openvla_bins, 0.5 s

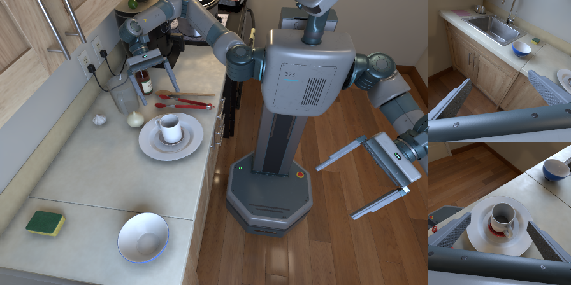R -206 -183 997, 40 90 17, -83 44 -35, 128. L 310 121 644, -80 57 19, -53 -82 23, 128. Camera 819, -2 -65 -76

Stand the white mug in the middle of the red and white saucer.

128 127 127 128 128 128 254 128 128 128 128 128 128 255
